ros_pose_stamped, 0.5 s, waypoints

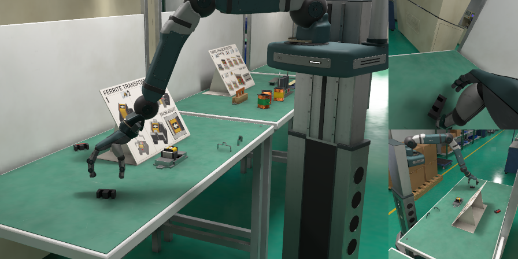R 632 -289 70, 20 18 -96, 66 -75 0, 75, tips 15 2 125, 21 92 126, 4 92 126. Base. Camera 1339 932 608, -63 -73 -28, -75 66 0
pose: {position: {x: 0.6322, y: -0.2895, z: 0.0703}, orientation: {x: -0.927, y: -0.349, z: -0.125, w: 0.048}}
gripper: {position: 0.0750}
thumb: {thumb_x: 0.0151, thumb_y: 0.0017, thumb_z: 0.1246}
index: {index_x: 0.0211, index_y: 0.0916, index_z: 0.1259}
middle: {middle_x: 0.0038, middle_y: 0.0918, middle_z: 0.1256}
base: {forward: 0.0000, left: 0.0000, turn_left: 0.000}

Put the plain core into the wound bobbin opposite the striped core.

pose: {position: {x: 0.6455, y: -0.2772, z: 0.0263}, orientation: {x: -0.922, y: -0.362, z: -0.126, w: 0.047}}
gripper: {position: 0.0663}
thumb: {thumb_x: 0.0151, thumb_y: 0.0057, thumb_z: 0.1246}
index: {index_x: 0.0211, index_y: 0.0886, index_z: 0.1259}
middle: {middle_x: 0.0038, middle_y: 0.0859, middle_z: 0.1256}
base: {forward: -0.0002, left: 0.0000, turn_left: 0.001}
